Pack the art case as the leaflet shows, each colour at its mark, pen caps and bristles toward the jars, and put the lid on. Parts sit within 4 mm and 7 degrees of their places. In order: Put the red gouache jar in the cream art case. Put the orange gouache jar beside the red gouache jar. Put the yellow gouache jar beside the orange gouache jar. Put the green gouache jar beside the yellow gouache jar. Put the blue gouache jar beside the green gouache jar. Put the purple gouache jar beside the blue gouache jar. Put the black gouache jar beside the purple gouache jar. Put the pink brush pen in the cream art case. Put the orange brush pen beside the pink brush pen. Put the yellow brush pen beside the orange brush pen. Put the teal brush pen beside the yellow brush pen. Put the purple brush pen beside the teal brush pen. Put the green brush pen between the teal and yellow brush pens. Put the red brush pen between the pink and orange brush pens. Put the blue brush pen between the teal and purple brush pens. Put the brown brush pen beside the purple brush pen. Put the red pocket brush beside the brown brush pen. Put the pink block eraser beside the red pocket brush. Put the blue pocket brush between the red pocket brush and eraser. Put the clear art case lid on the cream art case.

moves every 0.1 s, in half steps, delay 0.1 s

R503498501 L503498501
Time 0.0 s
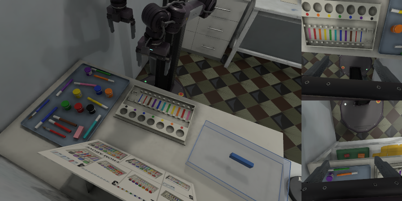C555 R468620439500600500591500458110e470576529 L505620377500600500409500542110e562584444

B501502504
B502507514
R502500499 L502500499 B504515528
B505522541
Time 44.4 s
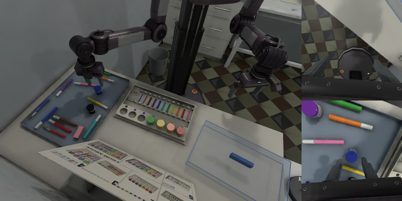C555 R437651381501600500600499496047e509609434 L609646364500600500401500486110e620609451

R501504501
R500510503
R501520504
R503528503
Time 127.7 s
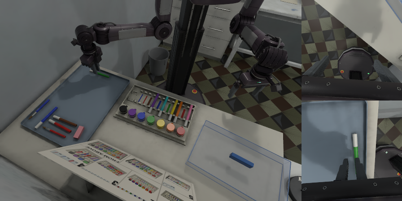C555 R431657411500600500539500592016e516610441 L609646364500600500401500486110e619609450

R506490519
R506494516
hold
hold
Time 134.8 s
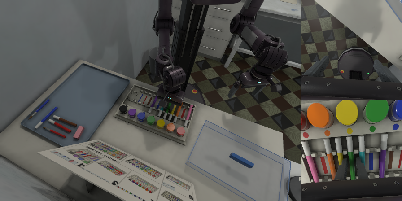C555 R525663356500600500408500539017e520610444 L609646364500600500401500486110e620609450

R501458501
R501448501
R501442501e517498492
R501444501
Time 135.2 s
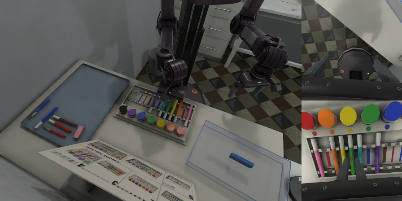C555 R525653356500600500408500539015e525610444 L609646364500600500401500486110e620609451

R501454501
R499468501
R500480503
R500488503
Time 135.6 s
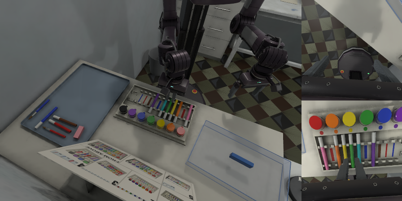C555 R525644356500600500408500539015e528609443 L609646364500600500401500486110e620609450

hold
hold
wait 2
Re486502499
Re476504500
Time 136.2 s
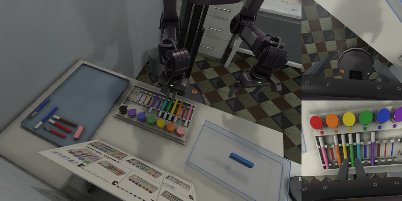C555 R525643356500600500408500539015e528609442 L609646364500600500401500486110e620609450

hold
hold
hold
B500498501
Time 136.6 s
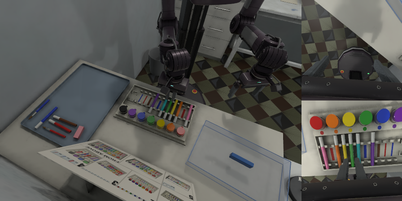C555 R525643356500600500408500539015e525610443 L609646364500600500401500486110e619609450

B501490503
B501476508
B502463512
R489502499 B503454515
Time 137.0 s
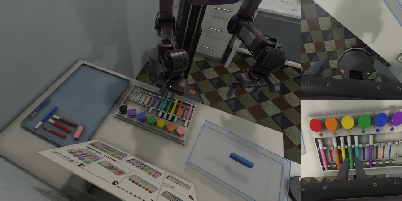C555 R522643354500600500407500538015e521610441 L605646363499600500401499484110e615609450

B503451516
B503454515
B502462512
B501475508
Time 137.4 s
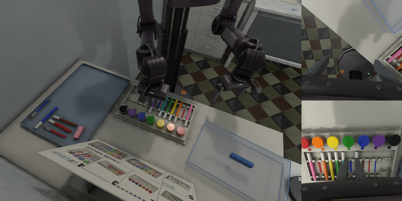C555 R504644347501600500406501534015e502610435 L587645360500600500402501480110e596609448

B501489504
hold
hold
hold
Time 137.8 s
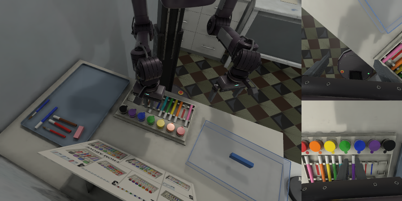C555 R502643345500600500405500532015e495610432 L585646359500600500402500479110e589609447

hold
hold
hold
hold
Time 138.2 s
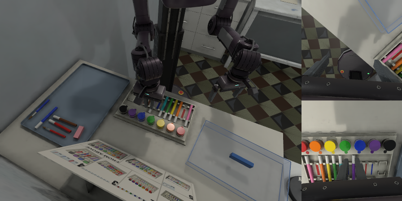C555 R502644345500600500405500533015e496610432 L585646359500600500402500479110e589609447

hold
R492500496500506500504
R476502488500512500500
R453502481500524500500
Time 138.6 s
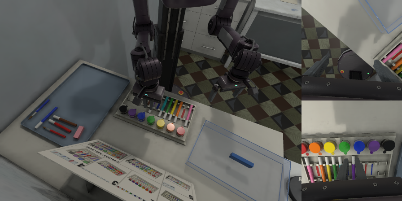C555 R501644344500600500406500535015e496610432 L585646359500600500402500479110e589609447

R432504477500534500500
R411508480498544501500
R395510485500554503500
R385508493500558500500
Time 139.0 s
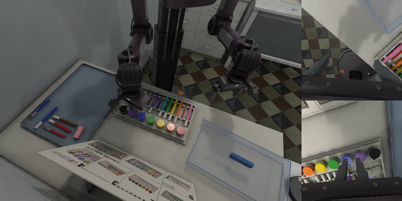C555 R484646340500600500421500561019e493610428 L585646359500600500402500479110e589609447

R382508498500560500500
R384510497498560501500
R385510493500560503500
R385508488500560503500
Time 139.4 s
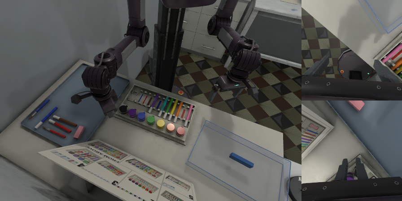C555 R458648338501600500456500590019e488610423 L585646359500600500402500479110e589609447

R382508485498560501500
R384508484500560500500
R385508483501558502500
R388510483500556503500
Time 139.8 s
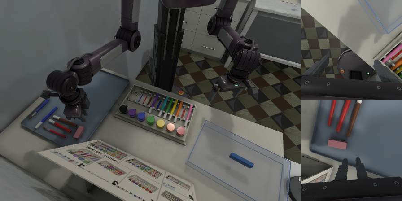C555 R432650335501600501501499600019e479608413 L585646359500600500402500479110e589609447

R395512485500554503500
R413512489498544501500
R435510492498534501500
R462510497500520503500
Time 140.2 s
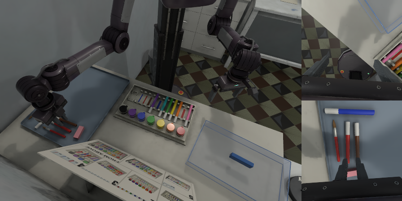C555 R410654331501600500538499593019e467602404 L585646359500600500402500479110e589609447

R483506501500510503500
R496502501
hold
R501498502500500500500
hold
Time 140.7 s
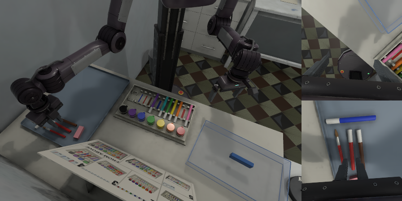C555 R406655331500600500545500590019e463600401 L585646359500600500402500479110e589609447

hold
R502502503
R502510503
R504520502
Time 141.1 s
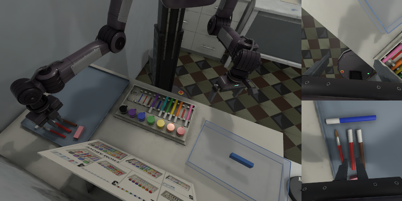C555 R406656331500600500545500590019e463600401 L585646359500600500402500479110e589609447

R504528502
R502530503
R502530503
R501522502
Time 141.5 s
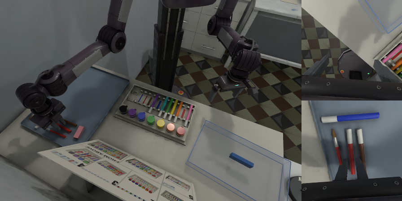C555 R406662331500600500545499589019e464600401 L585646359500600500402500479110e589609447

R501512502498500501481
hold
hold
hold
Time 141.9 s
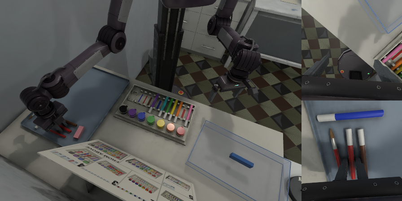C555 R406666331500600500545500589019e464600401 L585646359500600500402500479110e589609447

hold
hold
hold
R501492502
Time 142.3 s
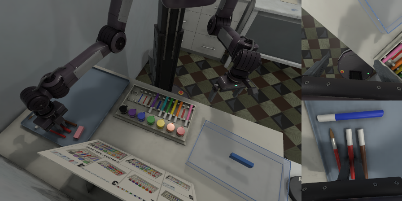C555 R406666331500600500545500589011e464600401 L585646359500600500402500479110e589609447

R501484502
R502470503
R505460504
R516456505500496500500
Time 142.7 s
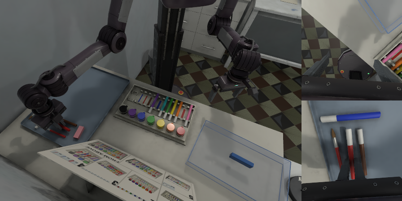C555 R407661331500600500545500589011e464600401 L585646359500600500402500479110e589609447

R533458507502490499500
R560468512502480499500
R585478515500472500500
R606488519500464500500
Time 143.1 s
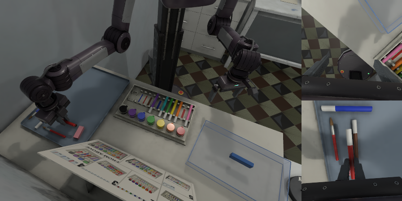C555 R416654332500600500534500594011e468603405 L585646359500600500402500479110e589609447

R620496521500460500500
R626500522500458500500e546520553
R624500520500458497500e539514551
R626500519500456497500
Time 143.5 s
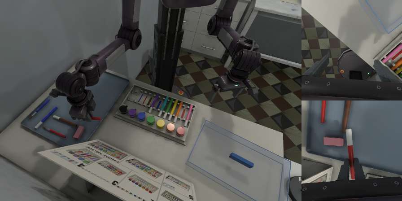C555 R443653336499600500504500600011e479608417 L585646359500600500402500479110e589609447

R628498515500456500500
R627498510500458500500
R626498506502458499500
R628500505502458499500
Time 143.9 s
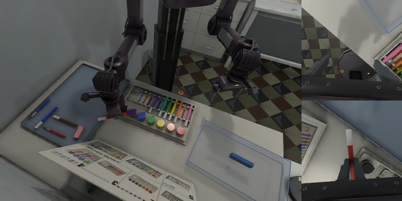C555 R470653339499600500471500596011e486610427 L585646359500600500402500479110e589609447

R626500506499458498500
R624498510499458498500
R625498514499460498500
R624498523500460500500
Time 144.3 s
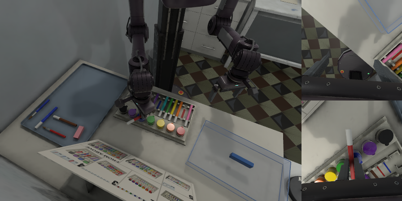C555 R498653340499600500442500582011e488610429 L585646359500600500402500479110e589609447

R623498531500460500500
R618498535500460497500
R617500536500458497500
R606500532500462500500
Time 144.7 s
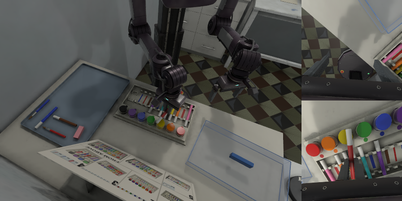C555 R525653347500600500420500560011e490610429 L585646359500600500402500479110e589609447

R589498527500470500500
R562498518502478499500
R539498511502486499500
R516498505499494498500
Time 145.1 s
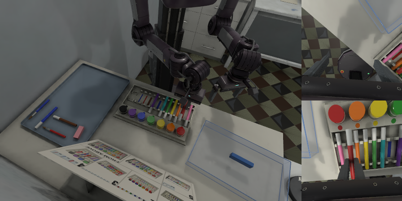C555 R543653351499600500409499541011e494610426 L585646359500600500402500479110e589609447

hold
R500500503
hold
R498500501
R498502501497500502500
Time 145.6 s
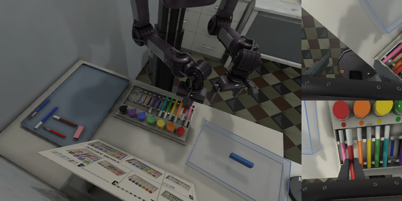C555 R544653352500600500408500540011e495610426 L585646359500600500402500479110e589609447

R498508501492500503500
R497514500490500503500
R497520502490500503500
R498526504492500503500
